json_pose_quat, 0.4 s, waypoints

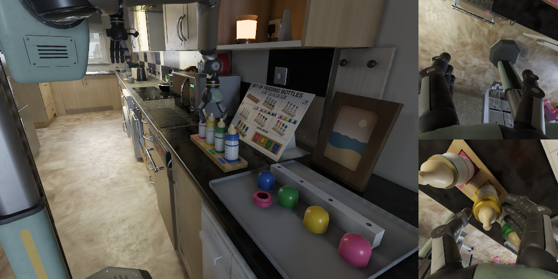R 589 -74 1048, -1 0 -100, 59 -81 -1, 61, tips 0 -40 145, 23 38 146, 0 38 146, -23 38 146. L 364 320 1299, 0 1 -100, 0 -100 -1, 126, tips 0 76 145, 23 -74 147, 0 -74 147, -23 -74 147. Base. Camera -18 -794 1331, 59 72 -37, 77 -63 0
{"right": {"position": [0.589, -0.074, 1.048], "rotation": [0.002, -0.951, -0.310, 0.003], "gripper": 0.061, "thumb": [0.000, -0.040, 0.145], "index": [0.023, 0.038, 0.146], "middle": [0.000, 0.038, 0.146], "ring": [-0.023, 0.038, 0.146]}, "left": {"position": [0.364, 0.320, 1.299], "rotation": [0.003, -1.000, 0.000, -0.001], "gripper": 0.126, "thumb": [0.000, 0.076, 0.145], "index": [0.023, -0.074, 0.147], "middle": [0.000, -0.074, 0.147], "ring": [-0.023, -0.074, 0.147]}, "base": [0.000, 0.000, 0.000]}

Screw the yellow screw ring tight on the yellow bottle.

{"right": {"position": [0.590, -0.073, 1.048], "rotation": [0.002, -0.950, -0.313, 0.003], "gripper": 0.058, "thumb": [0.000, -0.038, 0.145], "index": [0.023, 0.036, 0.146], "middle": [0.000, 0.036, 0.146], "ring": [-0.023, 0.036, 0.146]}, "left": {"rotation": [0.000, -1.000, 0.000, 0.001]}}
